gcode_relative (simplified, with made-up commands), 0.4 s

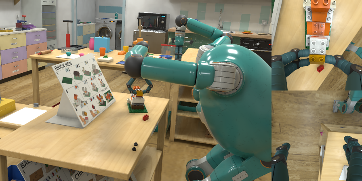R 248 -461 944, 0 1 -100, 0 100 1, 126, tips 0 -75 146, 12 74 147, -12 74 147. L 436 -110 816, 1 -2 -100, -97 -25 -1, 27, tips 0 23 128, 12 -21 130, -12 -21 130. Base. Camera 286 1335 1251, 11 -95 -28, -99 -13 5

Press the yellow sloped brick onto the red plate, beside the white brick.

T2 G91 G1 X0.0 Y-1.3 Z-6.5 A0.0 B0.0 C0.0 S11.5
T2 M100 (thumb) 0.0 -1.5 -0.1
